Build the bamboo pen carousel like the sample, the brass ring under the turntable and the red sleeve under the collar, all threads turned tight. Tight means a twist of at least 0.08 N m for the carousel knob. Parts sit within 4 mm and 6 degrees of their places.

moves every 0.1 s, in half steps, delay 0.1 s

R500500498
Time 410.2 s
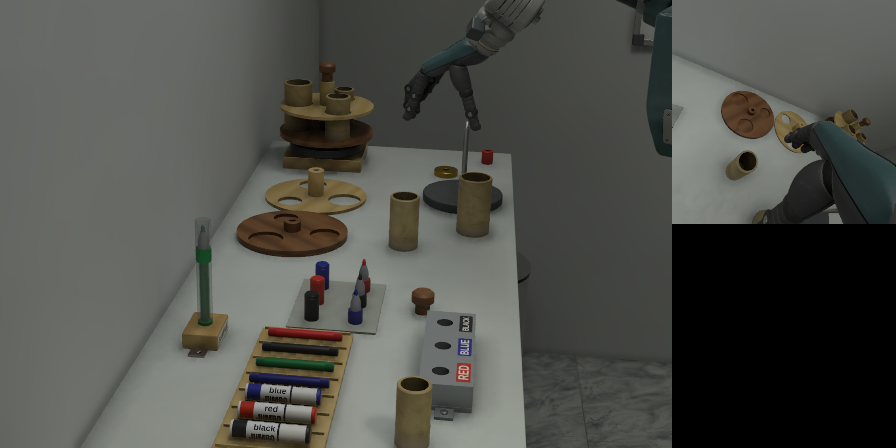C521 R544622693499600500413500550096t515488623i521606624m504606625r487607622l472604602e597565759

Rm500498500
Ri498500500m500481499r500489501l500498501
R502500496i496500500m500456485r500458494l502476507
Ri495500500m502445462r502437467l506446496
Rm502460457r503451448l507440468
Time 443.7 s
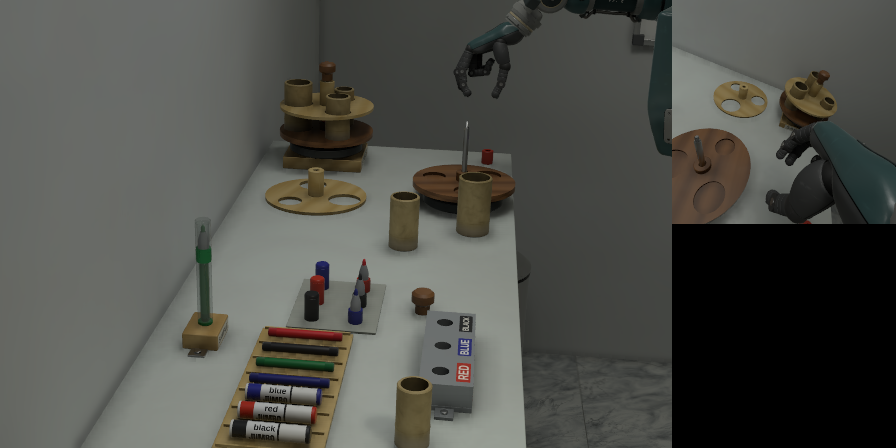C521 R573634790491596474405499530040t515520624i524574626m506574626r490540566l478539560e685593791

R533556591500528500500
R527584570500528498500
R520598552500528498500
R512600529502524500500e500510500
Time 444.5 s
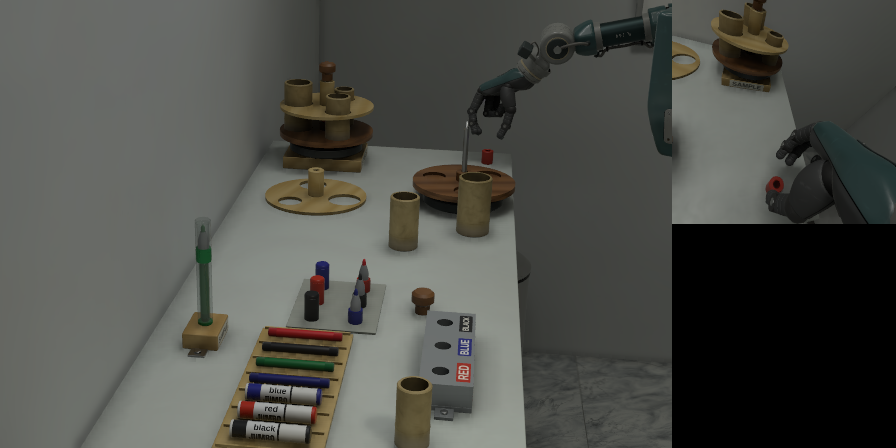C521 R580664811484596478419500559040t515520624i524574626m506574626r490540566l478539560e686596790

R500508498
hold
hold
R504518504
R505536510
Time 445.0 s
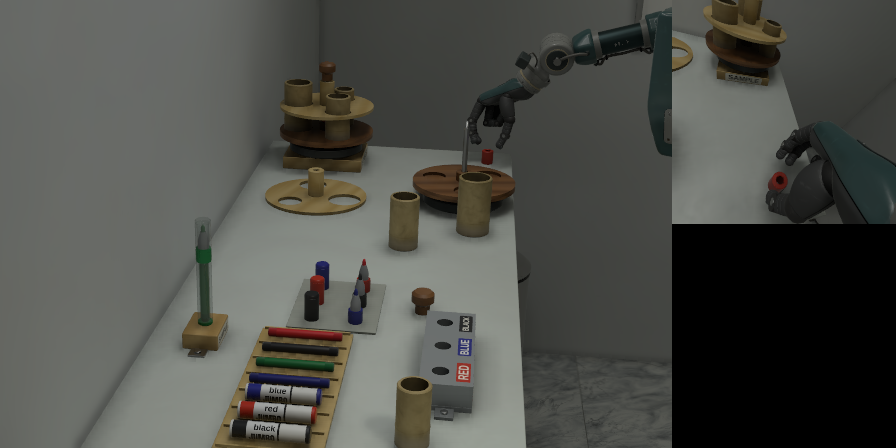C521 R580666812483596478420500560040t515520624i524574626m506574626r490540566l478539560e686597790

R505542508
R502528502
R500514498
hold
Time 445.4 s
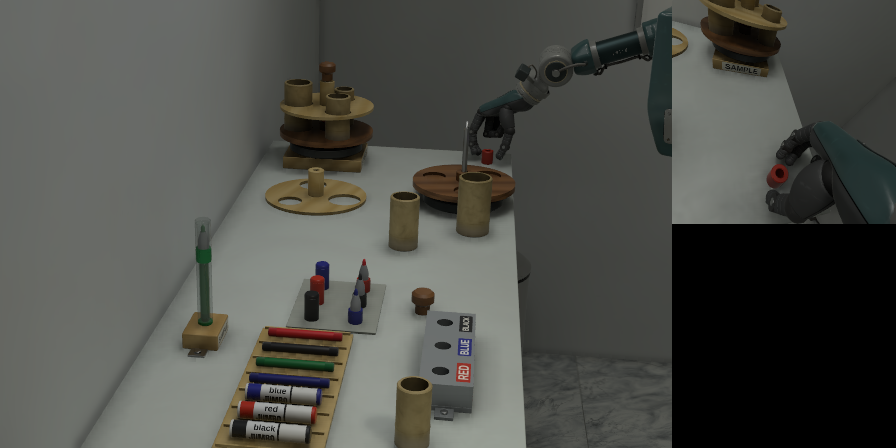C521 R581674813483596478420500560040t515520624i524574626m506574626r490540566l478539560e684599791

hold
R500498496
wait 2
Rt500502500i500496499m500496499
Rt500505500i500494499m500494499
hold
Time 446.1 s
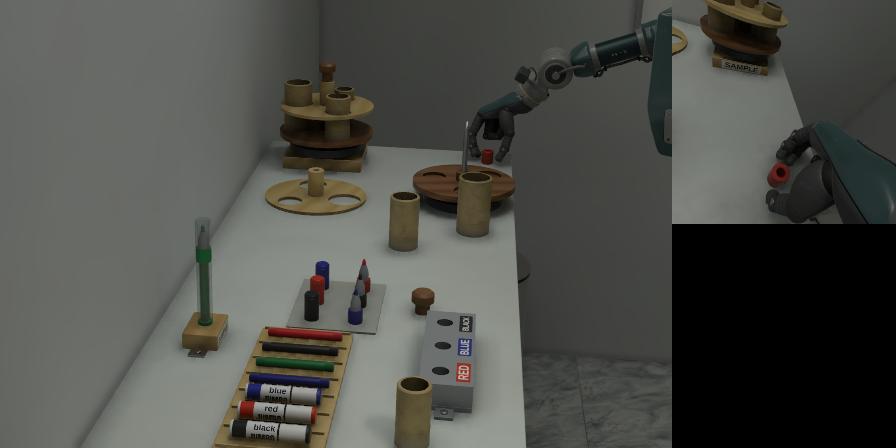C521 R580674813483596478420500560036t515521624i524572625m506572625r490540566l478539560e684599791

Rt500504500i500496500m500496500
Rt500503500i500497500m500496500
Rt500503500i500497500m500496500
Rt500504500i500496500m500496500
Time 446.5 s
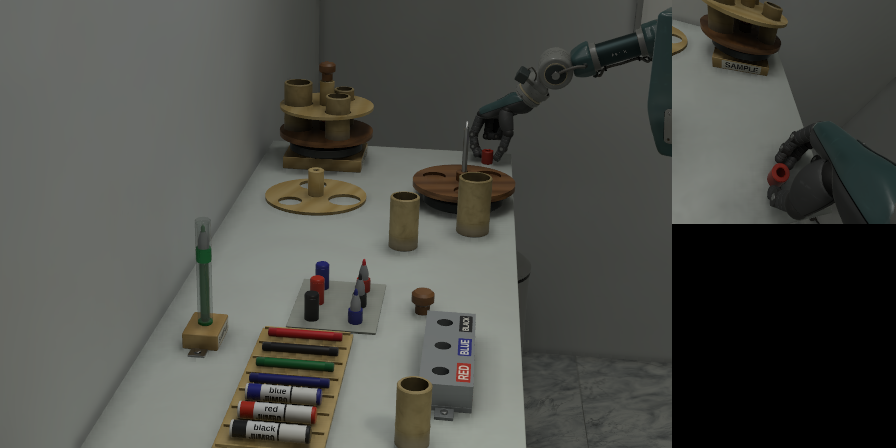C521 R580674813483596478420500560026t515526624i524567625m506566625r490540566l478539560e684599791

Rt500504500m500496500
Rt500504500i500496500m500496500
Rt500504500i500496500m500496500
Rt500499500i500501500m500496500
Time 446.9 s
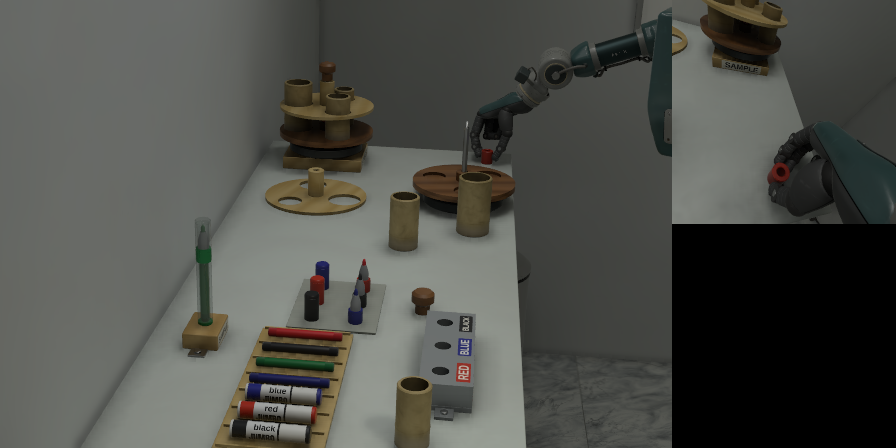C521 R580674814483596478420500560018t515529625i524563625m506561625r490540566l478539560e684599791

Rt500503499i500499500m500499500
Rt501511497i499496499m500498498r500501498l501500498
Rt501515496i499494498m500496497r500500497
R500496496t500511497i499495498m500496498r500500497l501500497
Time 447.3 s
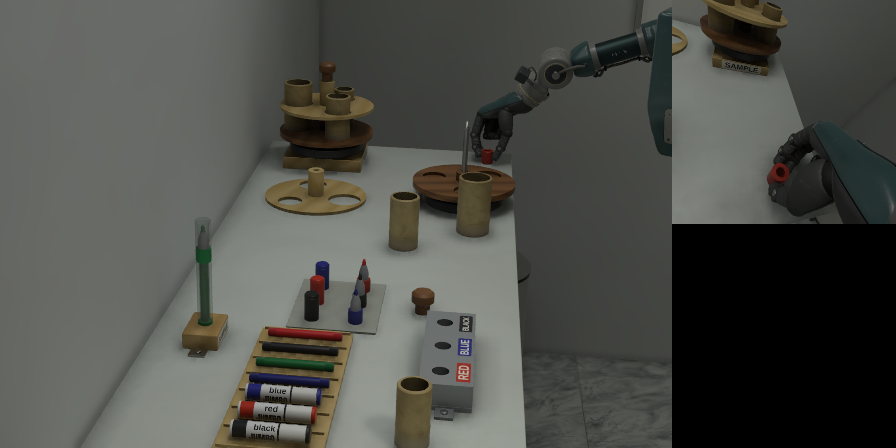C521 R580674814483596478420500560017t515530624i524563625m506561625r490540565l479539559e684599791

R500486496t501511497i499494498m500494498r500500497
R500472496r500500497l501500497
R500448496500504500500r500500497
R498428494500508500500t501512497r500500497l500500498
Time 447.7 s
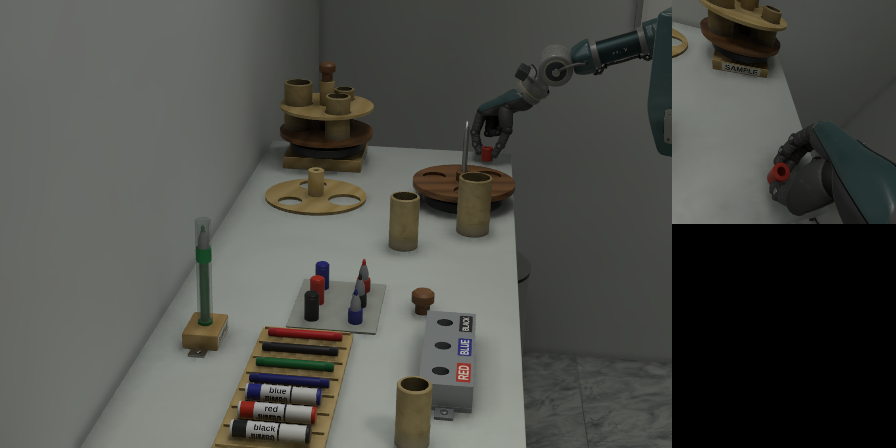C521 R580671813483596478420500560016t515531624i524563625m506561625r490540561l479539555e686597790

R499408490500514500500m500494497r500500497l500500498
R495396482500518500500l500500498
R492392471500520500500t502513496i499493498m500493497r500501498l500501498
R487398459500520500500t502515496i499492498m500492497
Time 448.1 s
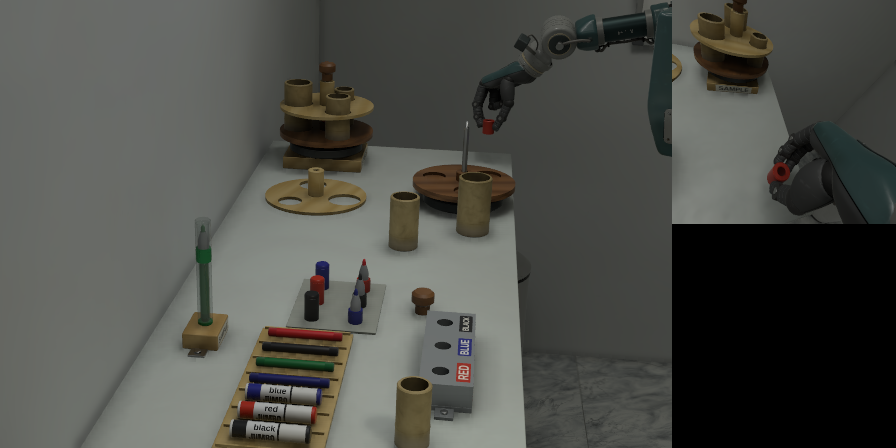C521 R580652812481596480427500568016t515531624i524563625m506561625r491540558l479539553e689593790

R482408444500520498500t502516495m499492496l500501499
R478422428500518498500r499501499l500501499
R473442412500518500500t502515495m499491496
R470462401500520500500e455496514
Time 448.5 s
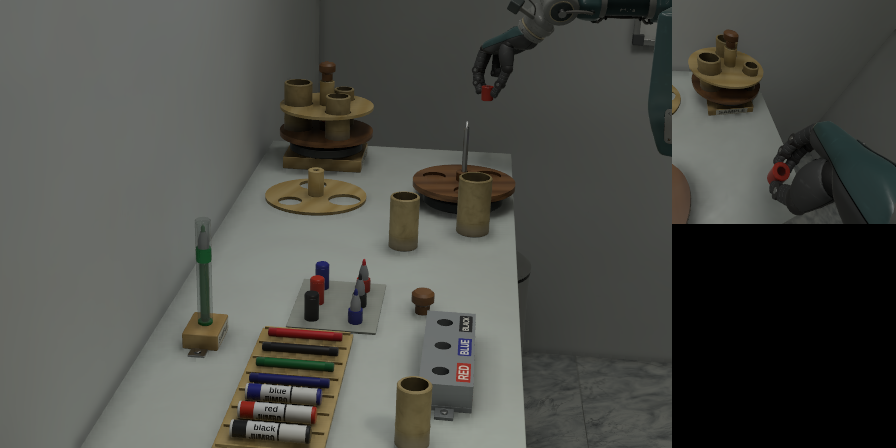C521 R576635800479596483437500578015t515532624i524563625m506560625r490541557l478541551e685592791

R468480395500520500500i498491497m500493497r500502499l500501500e441498515
R466490393502520500500e423508514
R466500391500520500500e413512513
R466502393500520500500e399512508
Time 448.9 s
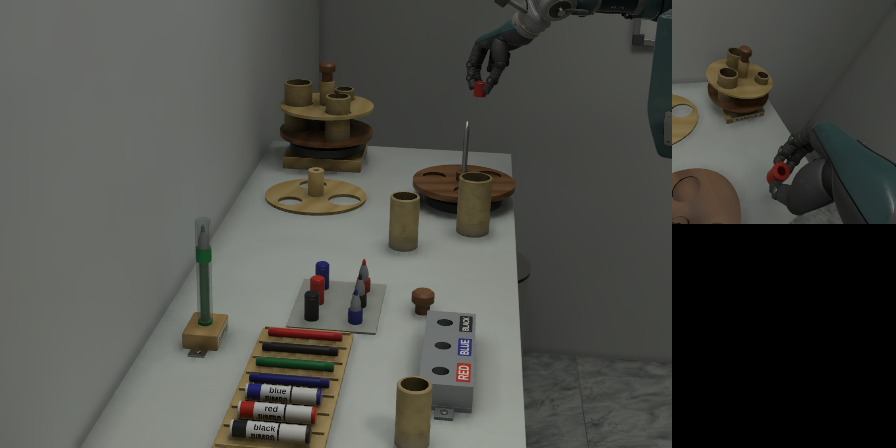C521 R570631780476596487449499586015t516532624i524563625m505560625r490543556l478542551e670593794

R471502405500518498500
R476500418500514498500
R483504438500510500500
R487504457500508500500
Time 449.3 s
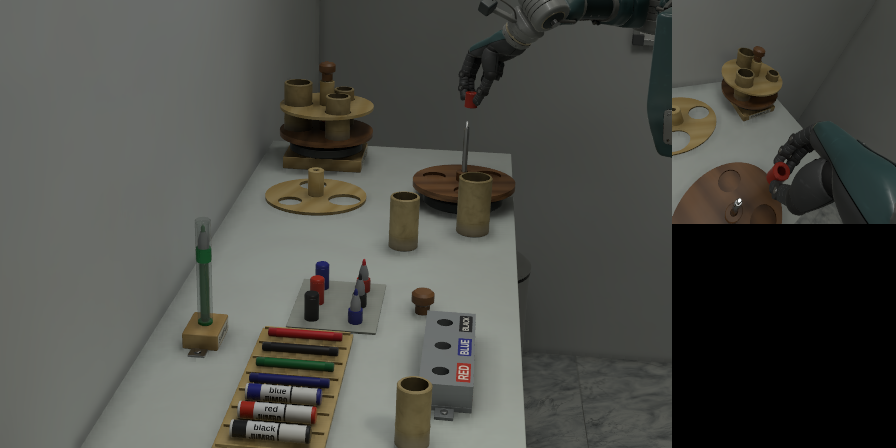C521 R564631762475596489459499591015t516532624i524563625m505560625r490543556l478542551e652595794

R494502477
hold
hold
hold
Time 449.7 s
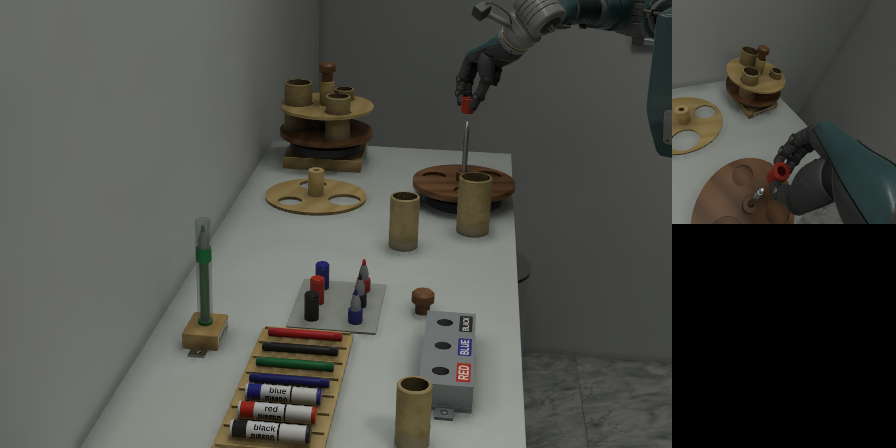C521 R563632758475596490462500592015t516532624i524563625m505560625r490543556l478542551e648596793

R500500494
R499500490
R499502486502500498500
R497502484
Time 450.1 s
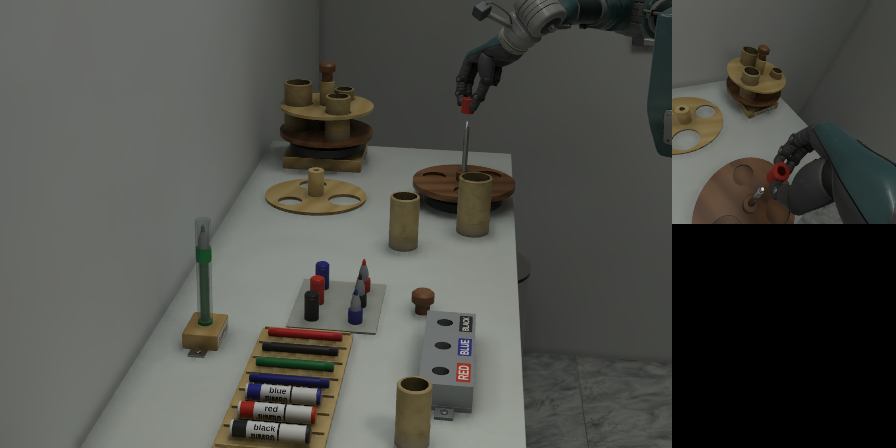C521 R563632757475596490461500592015t516532624i524563625m505560625r490543556l478542551e647596793

R497502484502500496500
R499502484
R499502486502500498500
R499502486504500498500
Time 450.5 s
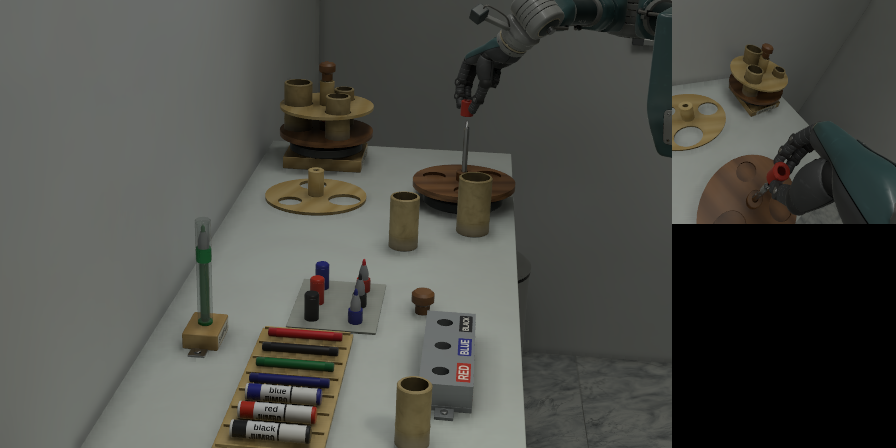C521 R562633755477597491461499592015t516532624i524563625m505560625r490543556l478542551e643596792

R499502486
R499504488502500498500
R500508494500500498500
R500512496
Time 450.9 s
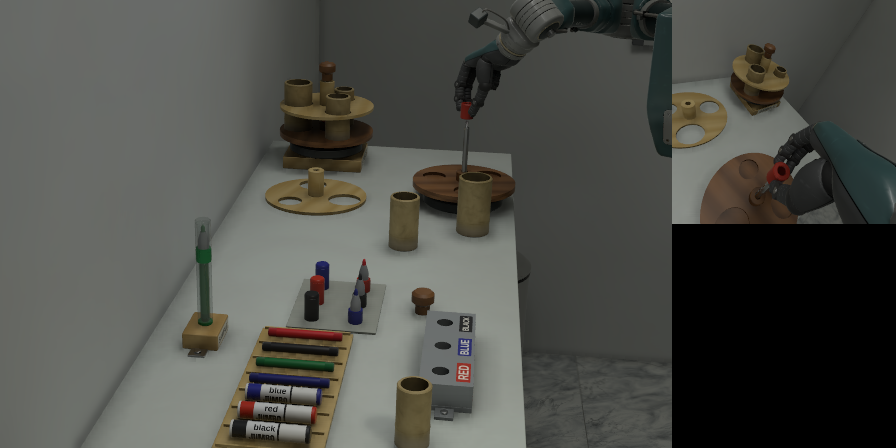C521 R562634753478597493461498592015t516532624i524563625m505560625r490543556l478542551e641597791

R500512498
R500512496
R502512496
R502512496
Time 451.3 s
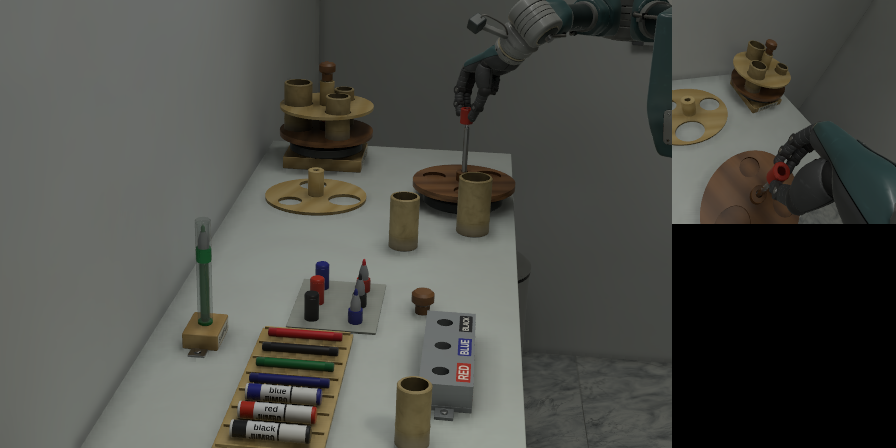C521 R562636753478597493461498592015t516532624i524563625m505560625r490543556l478542551e641598791

R500510498
R500510498
R500512496
R500510496
